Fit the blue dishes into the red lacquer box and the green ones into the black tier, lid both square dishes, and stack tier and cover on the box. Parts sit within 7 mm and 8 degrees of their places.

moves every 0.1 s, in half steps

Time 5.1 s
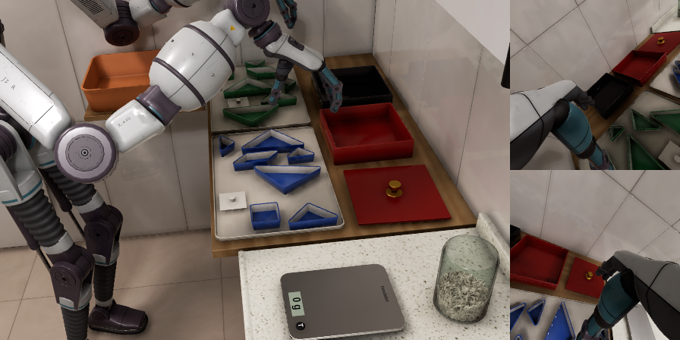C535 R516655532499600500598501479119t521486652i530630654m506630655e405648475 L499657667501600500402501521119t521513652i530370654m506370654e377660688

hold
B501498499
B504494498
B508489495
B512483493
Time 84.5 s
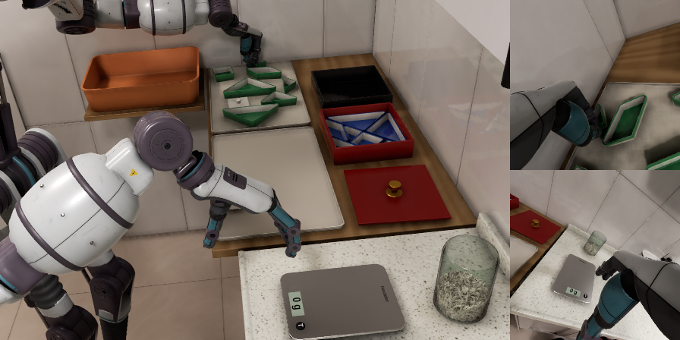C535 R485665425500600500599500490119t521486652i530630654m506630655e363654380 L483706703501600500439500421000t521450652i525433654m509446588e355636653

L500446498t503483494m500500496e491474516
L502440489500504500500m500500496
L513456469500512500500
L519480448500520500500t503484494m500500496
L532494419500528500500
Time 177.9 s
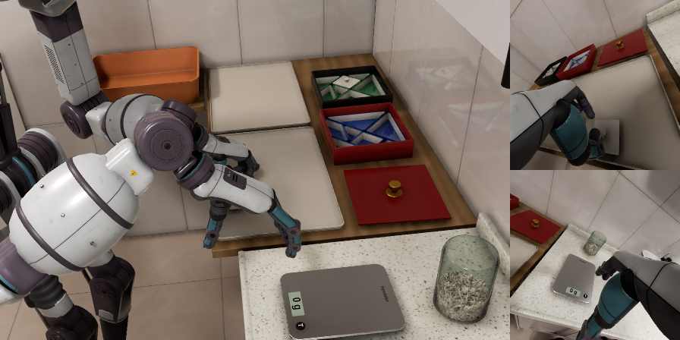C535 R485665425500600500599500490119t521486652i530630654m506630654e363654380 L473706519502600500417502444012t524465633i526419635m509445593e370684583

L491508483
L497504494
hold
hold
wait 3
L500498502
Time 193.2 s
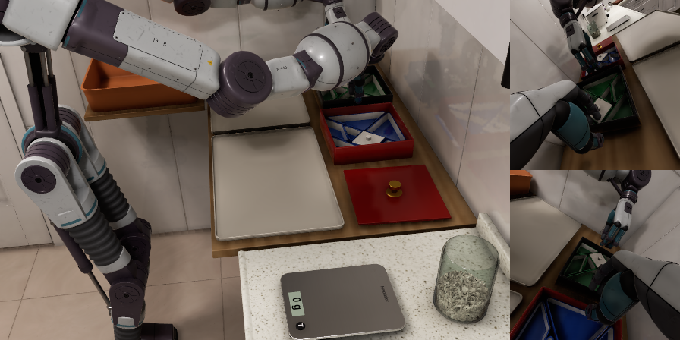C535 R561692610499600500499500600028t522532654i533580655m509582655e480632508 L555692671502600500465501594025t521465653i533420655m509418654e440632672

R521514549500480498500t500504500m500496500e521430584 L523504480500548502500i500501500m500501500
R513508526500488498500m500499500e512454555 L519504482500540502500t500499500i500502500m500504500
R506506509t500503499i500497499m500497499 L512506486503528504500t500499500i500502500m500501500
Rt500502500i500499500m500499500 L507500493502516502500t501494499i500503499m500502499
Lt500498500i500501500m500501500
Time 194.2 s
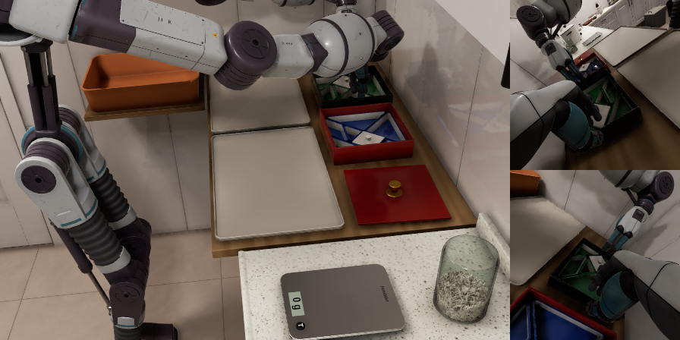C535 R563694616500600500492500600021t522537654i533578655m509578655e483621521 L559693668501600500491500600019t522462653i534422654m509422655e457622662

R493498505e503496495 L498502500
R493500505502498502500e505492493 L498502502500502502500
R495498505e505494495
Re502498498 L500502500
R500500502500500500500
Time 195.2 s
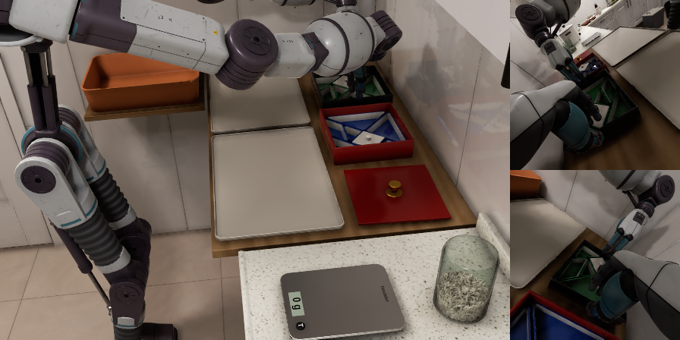C535 R562694617499600501491499600021t522537654i533578655m509578655e484620520 L559694668500600500492500600020t521462653i534421654m509421654e458621662

Le495482519
Le497480517
L498500500e497480517
Le499480514
Le500480512
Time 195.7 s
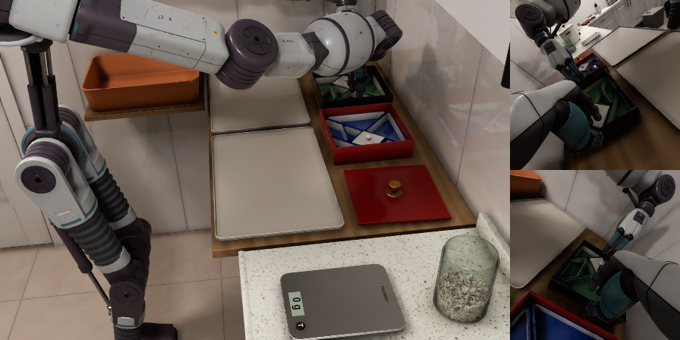C535 R562693617500600501491499600021t522537654i533578655m509578655e484620520 L559693668500600501492499600021t521462653i534421654m509421654e457615667

Le500480512
L500500500e500478512
Le502478510
Le503478508
hold
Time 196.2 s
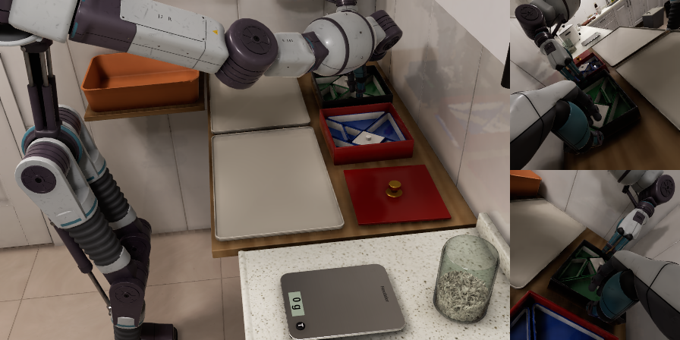C535 R562693617500600501491499600021t522537654i533578655m509578655e484620520 L559693668500600500492500600021t521462653i534421654m509421654e458610669

Le501490504
L500500500
hold
hold
R500518498t500502500m500499500 L500518500m500501500
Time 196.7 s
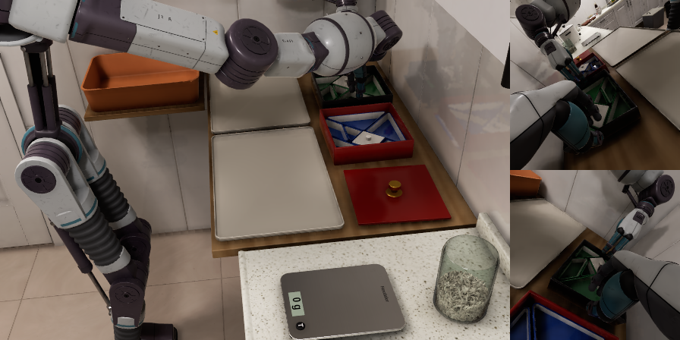C535 R562694617499600501491499600021t522537654i533578655m509578655e484620520 L558694668500600500492500600021t521462653i534421654m509421654e458609670

R500534498t500505500i500496500m500496500e499498508 L500534500498498498500t500497500i500503500m500504500
R498538498t500506500i500495500m500495500e499496508 L500538498t500496500i500504500m500505500
R504522497t499506500i500495500m500495500e501494504 L502524500t500496500i500504500m500505500
R502508500t499506500i500495500m500495500 Lt500496500i500505500m500505500
Rt500505500i500495500m500495500 Lt500497500i500504500m500505500
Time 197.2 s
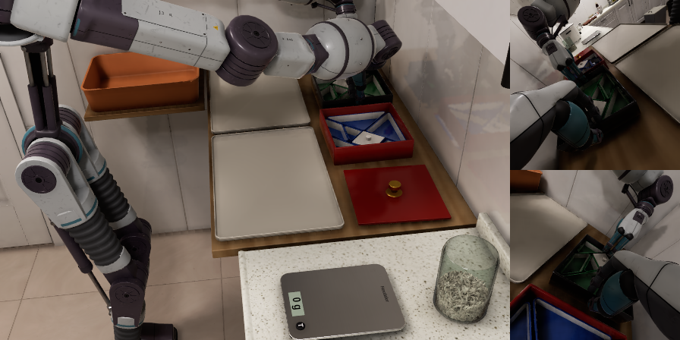C535 R562700617500600501491499600007t521545654i533572655m509572655e484619523 L559700668501600499491501600011t522458653i534426654m509427655e460611665

Rt500506500i500495500m500494500 L498502500t500497500i500505500m500505500
Rt500500499i500494500m500497500 Lt500496500i500505500m500501500
Rt501511496i499495498m499495497 Li500505500m500499499
Rt503522491i498491495m499491494 Lt500496500i500500499
Rt504531487i497488494m499487493 Lt499500500i499502499m500501499
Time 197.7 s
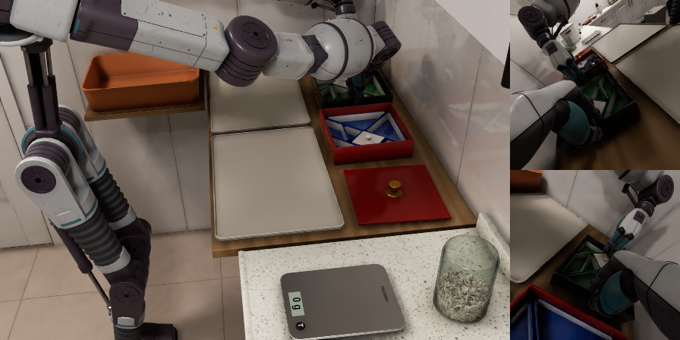C535 R562701616499600501491499600001t521548653i534569654m509569654e484619523 L559700668501600499491501600004t522453653i534429655m509428654e460611665

Lt501491497i498507498m499506498
Rt504528489i497487495 L500500500t502481493i497513496m499512496
Lt503473489i497517494m499515494
Lt503474489m499513494
Lt503473489m499513494
R500494500 L498496502
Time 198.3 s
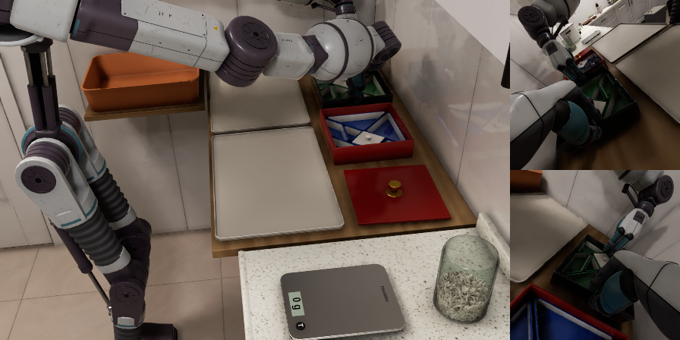C535 R562700616500600501491499600000t522549653i533569654m510569654e484619523 L559700667501600499491501600000t522452653i534432655m510432654e460611665

R500490500 L498492500
R500484500e510488486 L500484500
R498480498e511484484 L500478500
R498482498
R498488498 L496490499
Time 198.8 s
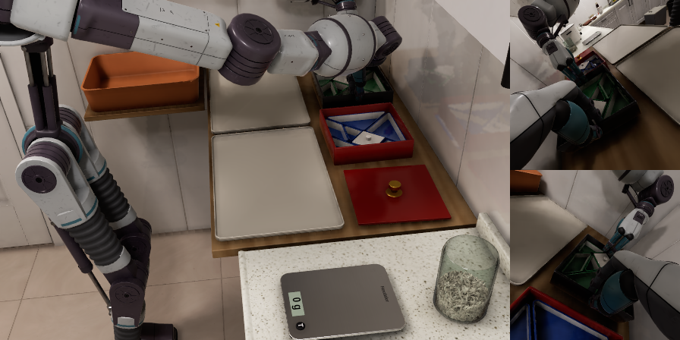C535 R562697617500600501491499600000t522549653i533569654m510569655e485617520 L559697668501600499491501600000t522452653i534432655m510432654e459610668

Rm497486492
hold
L500494500
R498498498
R498490498 L498488498
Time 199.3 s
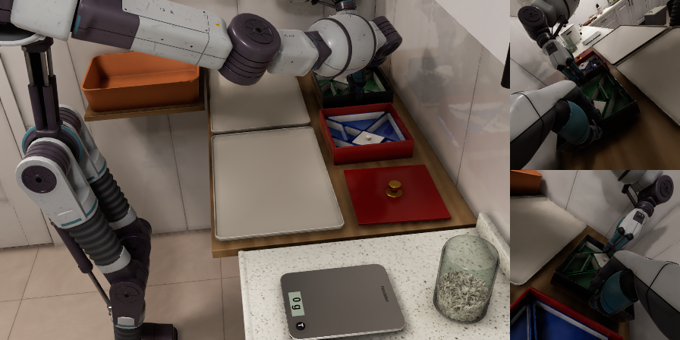C535 R562697617499600501491499600000t521549653i533569654m508569654e485617520 L559697668501600499491501600000t522452653i534432655m510432654e459610668

R498476498e511486482 L498476498
R499458496e521472468 L500458498
R498444490e523468459 L499444492
R496444478e521476449 L496442480
R499452462 L498450464
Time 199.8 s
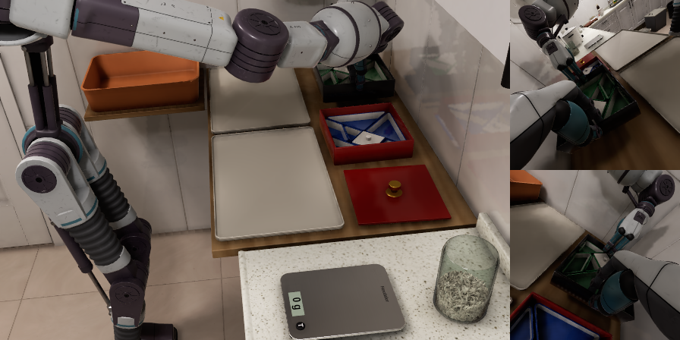C535 R562687615500600501491499600000t521549653i533569654m508569654e490612511 L559687666501600499491501600000t522452653i534432655m510432654e455606674

R500468445 L499468447
R502484433t503527489 L502484433e492498510
R503494424 L503494426e497502505
R502498422 L503494424e498504500
R501498427 L501496427e500506498
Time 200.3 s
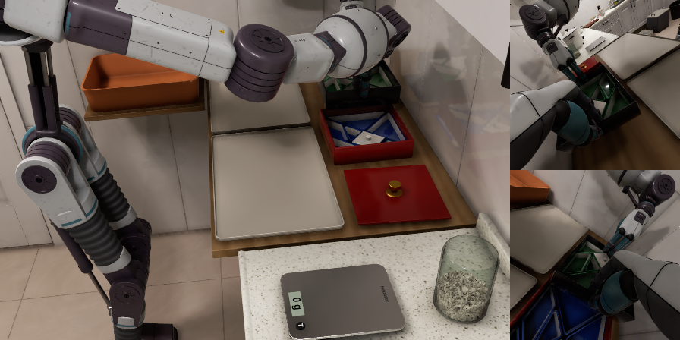C535 R562683598500600501491499600000t521549653i533569654m508569654e491613492 L559683649501600500491500600000t522452653i534432655m510432654e453606677

R500496435 L500494435e503504495
R499494449 L499494451e503504495
R498496466 L498496468e504504497
R499496482 L499498484m498513493e502502498
L499496494500500500500e502500500
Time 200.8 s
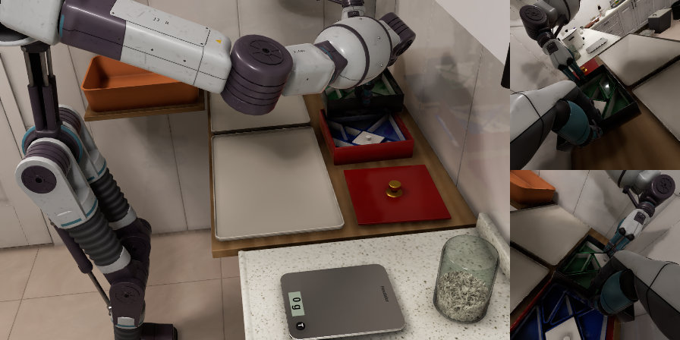C535 R562684586500600501491499600000t521549653i533569654m508569654e490613481 L559683637501600499491501600000t522452653i534432655m510432654e453608676

Le502498500
hold
hold
hold
hold
R497494496
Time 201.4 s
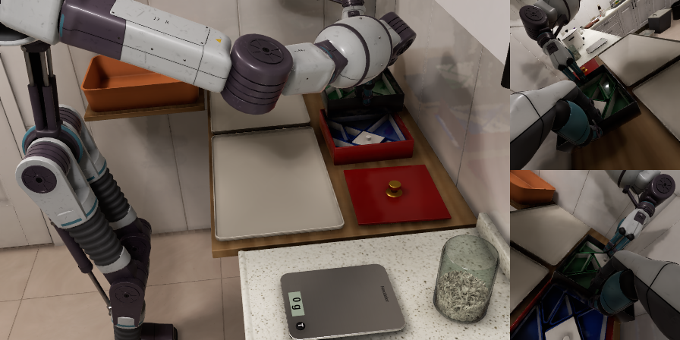C535 R562683586500600501491499600000t521549653i533569654m508569654e490613481 L560683637501600499491501600000t522452653i534432655m510432654e453608676

L498494498
hold
L498494500
hold
R500496498
R501496492 L499494492
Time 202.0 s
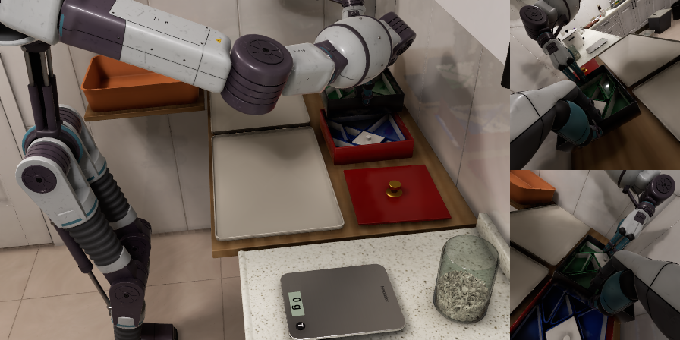C535 R562683586500600501491499600000t521549653i533569655m508569654e490613481 L559683637501600499491501600000t522452653i534432655m510432654e453608676

R500496480t502526489i498486494 L501494482
R501494461 L502494463t504473488i496514494
R503494447 L503494447
R504496430e496496446 L502494433e510502490
R504498422e494496442 L505494424e514500487
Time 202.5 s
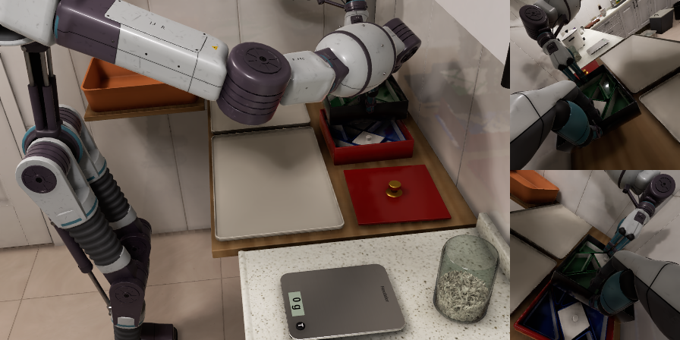C535 R563683573500600501491499600000t521549653i534569654m508569654e489613472 L560683625501600499491501600000t522452653i533432655m510432654e454609674

R506496420e492498443 L504494420500498500500e516502485
R504494422e490498447 L505492424m497514492e515504483
R502494433e492496455 L502494435e513504483
R503496447e494496465 L501496447e512504486
R502498465 L500498465e508502490
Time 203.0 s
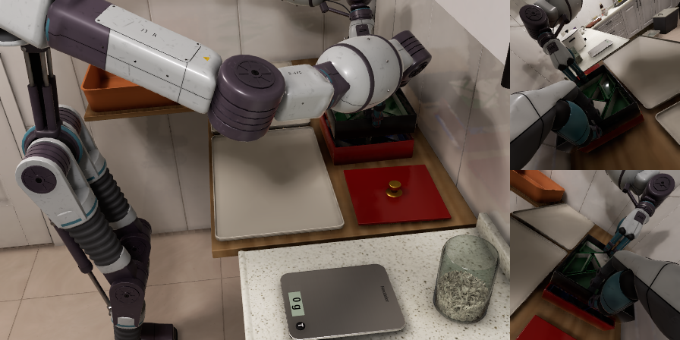C535 R564683557500600501491499600000t521549653i534569654m508569654e486613459 L561683608501600500491500600000t522452653i533432655m508432654e458610669

R500500480498498500500 L501500482e505502495
R499504492 L501504494e502504498
R500508498 L498508500e500504498
R498508500 L498508500e500504498
R500502498500500500500 L500502500e500502498
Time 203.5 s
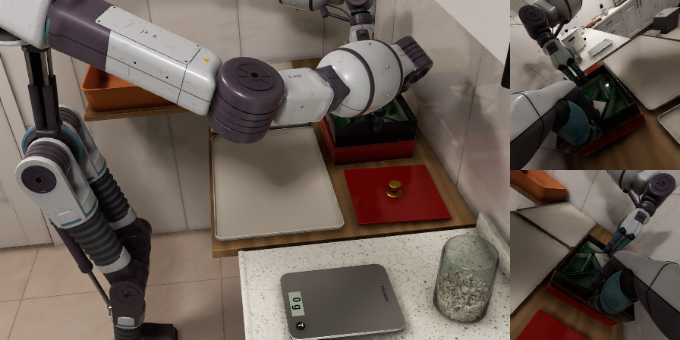C535 R564686555500600501491499600000t521549653i534569654m508569654e485614458 L561685606500600499491501600000t522452653i533432655m508432654e459611668

R499502492 L499500494e502502498
R498500488 L498500490e502500498
R499498486 L500496488
R499496486 L504494487
R499496494 L501496496
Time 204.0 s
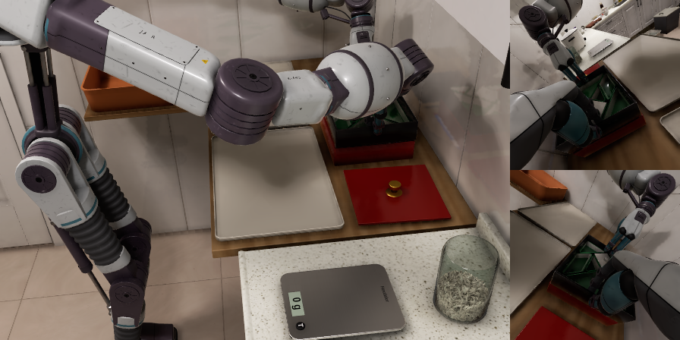C535 R564687553500600501490499600000t521549653i534569654m508569654e485614457 L561686604501600499491501600000t522452653i533432655m508432654e459611667

R497498505 L497498507
R491498506 L491496508
R487498504 L489494504
R486498501 L488494502
R487496498 L490496500
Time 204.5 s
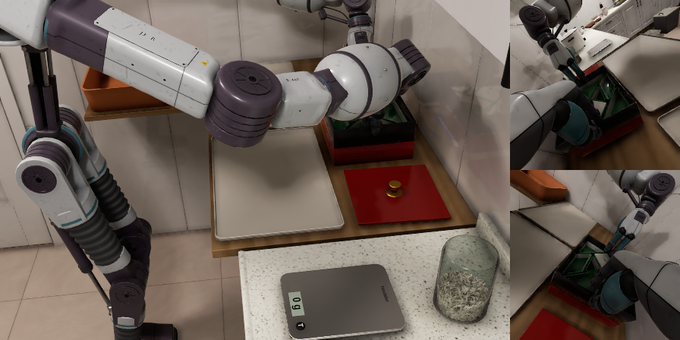C535 R563687553500600501491499600000t520549653i534569654m508569654e484615456 L560686604501600499491501600000t521452653i533432655m508432654e458612668

R496502499 L496500501
R504506501 L504504501
L504502501
R502500500 L502498502t504473489
hold
hold
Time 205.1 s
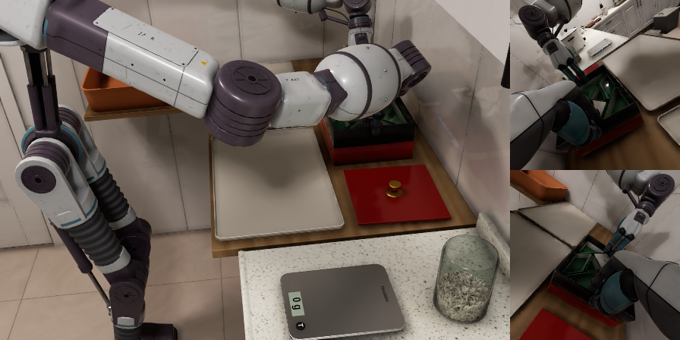C535 R563687554499600501491499600000t520549653i534569654m508569654e484615458 L560687605501600499491501600000t521452653i533432655m508432654e458612667

R500504500t501513495i498492497m500493497 L500502502t502486496i499507498m500507497
Rt500499500i500499500m500499500 Lt501500500i500501500m500501500
Ri500501500m500501500 Lt500501500i500499500m500499500
hold
Rt500500499i500501500m500501500 Lt500500499i500499499m500499499
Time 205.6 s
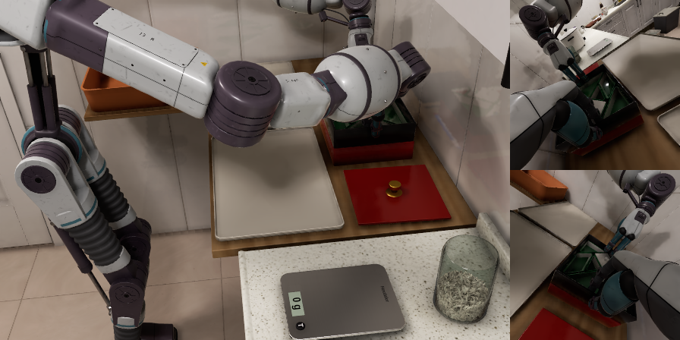C535 R563688554499600501491499600004t520546653i534571654m508570654e484616458 L560688605500600499490501600004t521454653i533430655m508430654e458612667

Ri500501500m500501500 Lt500501500
R502498500t500495500i500505500m500505500 Lt500505500i499495500m500496500
Rt501489500i500510500m500510500 L502496500t500507500i500492500m500492500
Rt501487501i500512500m500513500
Rt501488500i500512500m501512500 Lt500503500m501497500
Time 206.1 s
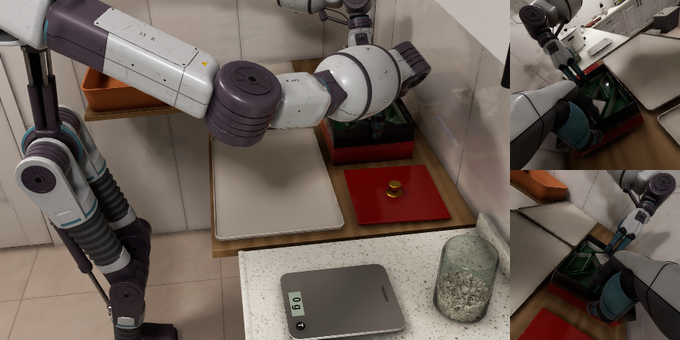C535 R563688554500600501491499600026t521535653i534582655m508582654e484616458 L560688605501600499490501600018t521461653i533423654m508422654e458612667

Rt500490500i500509500m501509500
Rt500494500i500505500
Rm500502500
hold
R502490500 L500488500
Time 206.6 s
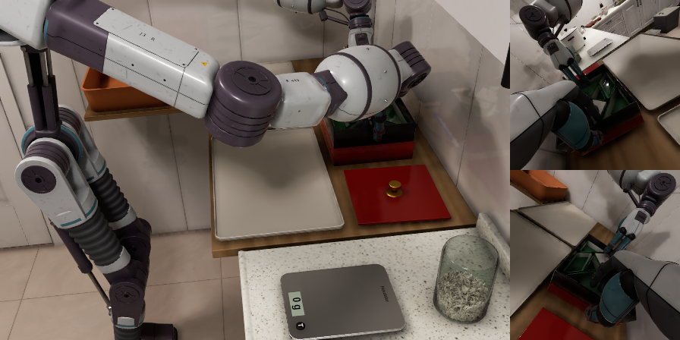C535 R563688554500600501491499600040t521528653i534589655m509589654e484616458 L560687605501600499490501600019t521461653i533422655m509422654e458612667

R502476500 L500470500
R502462498 L503444506i500501500
R499460496 L504422513e500460522
R501470484498502500500 L508414533e500454524
R506486464496502501500e500480478 L515418562e500458520
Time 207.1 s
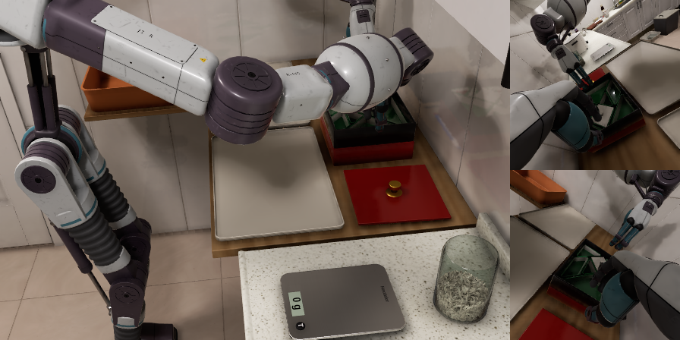C535 R563680552500600500491500600041t521528653i534589655m509589654e485612455 L561672608501600500490500600018t521461653i533423655m509422654e458605672

R511496439494502499500 L524440589e502466512
R516500418490504500500 L532468612e509476503
R519514401488504500500 L532492620e515484491
R520532397487504498500 L532498610e521486484
R519552403487504498500 L526496587e521484482
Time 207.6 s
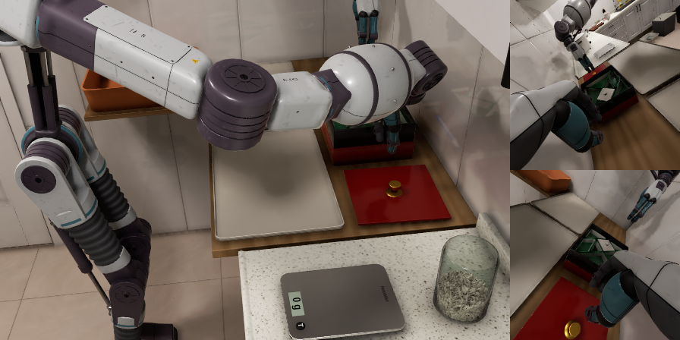C535 R568684527501600490495510599041t521528653i534589655m509589654e482609445 L570664638501600498490502600018t521461653i533423655m509422654e461599672

R514576418490504500500 L516502556e517490483
R510578443492502499500 L510500531e510494490
R507562468494502499500 L504500513e503496495
R504538489
R499518496
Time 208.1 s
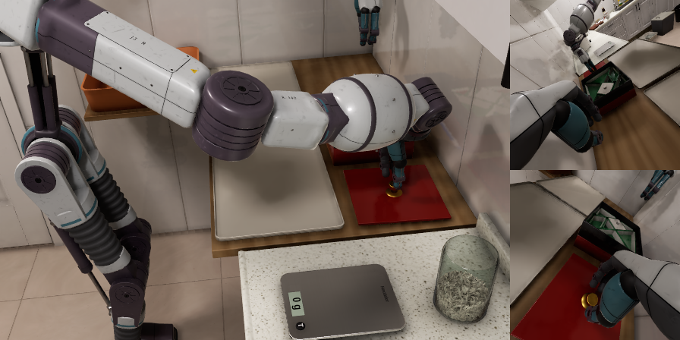C535 R569700517500599485497515599041t521528653i534589655m509589654e480614445 L571664644501600499490501600018t521461653i533423655m509422654e463598669

hold
L500500498
hold
hold
R500500502
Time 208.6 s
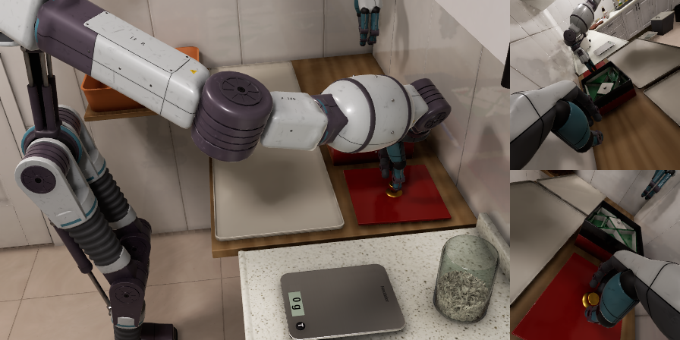C535 R569700516500599485497515599041t521528653i534589655m509589654e480614445 L571664643501600499490501600018t521461653i533423655m509422654e463598669

R503500504 L502502502
hold
hold
hold
R502518500t500504500i500497500m500497500
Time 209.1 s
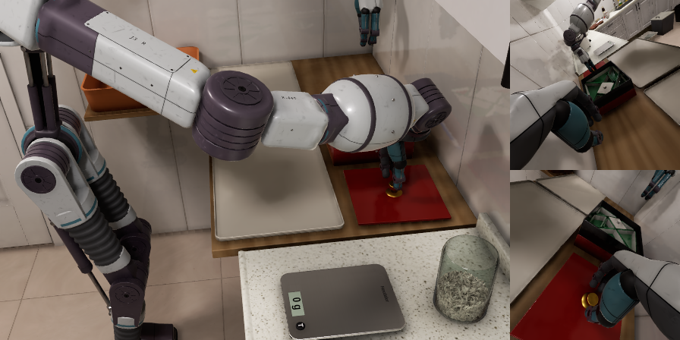C535 R569700517500599485497515599040t521528653i534589655m509589654e480614445 L572664644501600499490501600018t521461653i533423655m509422654e464598669

R504534499t500506500i500495500m500496500
R502538500m500496500 L500502500
R502522502t500505500i500495500m500496500
R502510500t500504500i500495500m500496500
Rt500504500i500496500m500496500
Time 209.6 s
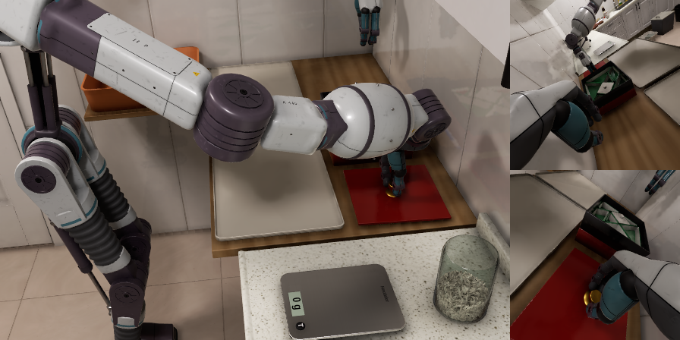C535 R570706517500599485497515599027t521534653i534582655m509583654e480617449 L572664644501600499490501600018t521461653i533423655m509422654e463597669

Rt500499500i500495500m500496500
Ri500495500m500496500
Rm500496500
Ri500495500m500496500
Ri500501500m500499500
Rt501512497i499496498m500497498
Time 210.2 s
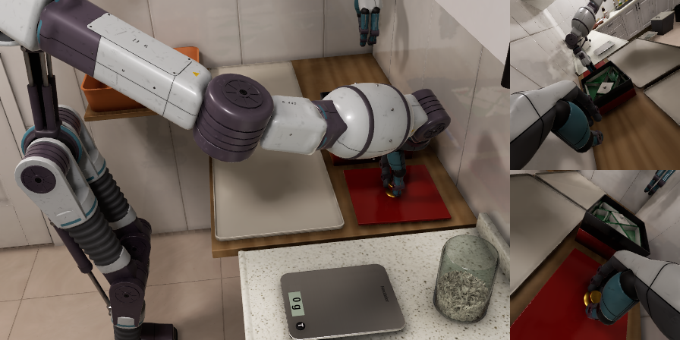C535 R570706517500599486497514599023t521533653i534576655m509577655e480617449 L571665644501600499490501600018t521461653i533423655m509422654e463598669

Rt502523494i498491497m499492497
Rt503530490i498486495m499488494
Rt503528491m499487495
Ri498486495
R500502498
R500496498
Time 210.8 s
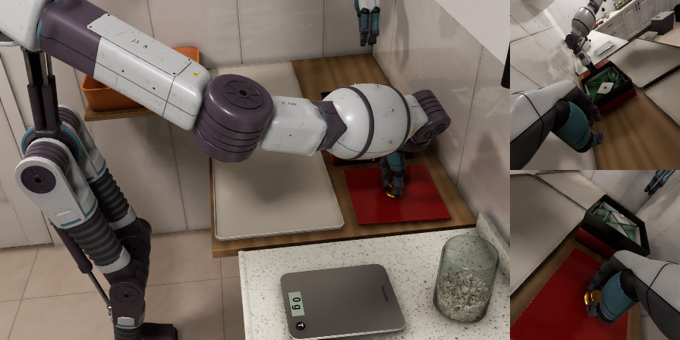C535 R570707517500599486497514599018t521537653i534575654m508576654e480617449 L571664644501600499490501600018t521461653i533423655m509422654e463598669

R500480498
R502458500
R502426502e504464477
R498406502e505454471
R499394504e507452470
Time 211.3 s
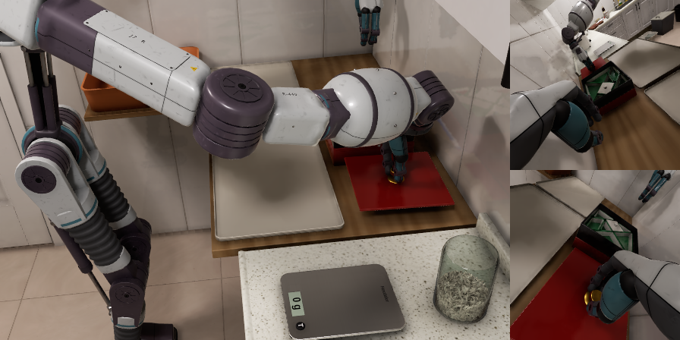C535 R570693516501599485497515599018t521537653i534575654m508577654e481611443 L572664644501600499490501600018t521461653i533423655m509422654e464597669

R496400513e508458478
R494418534500498502500e511466496
R493438554500496500500e515474516
R489466575500494500500e518488533
R488486579e518498542
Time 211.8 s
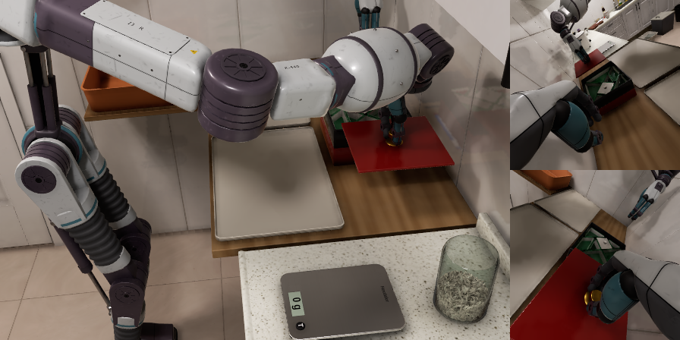C535 R569674527502599485494515599018t521537653i534575654m508577654e484603444 L572664643501600499490501600018t521461653i533423655m509422654e464597668

R489500563500496502500e514504534
R495498538e508502521
R497498517e504500509
hold
hold
